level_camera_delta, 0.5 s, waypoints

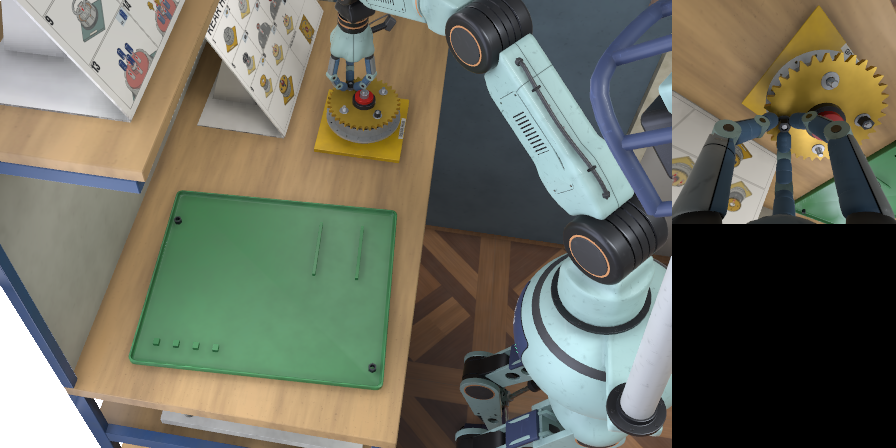R 42 1160 1223, -1 100 0, 4 0 -100, 16, tips 0 -17 147, 14 8 147, -14 8 147. Base. Camera 1255, 1 81 59, 100 -1 0

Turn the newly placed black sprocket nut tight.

R500500500500508500484t500505500i497498500m506496500 B500500500
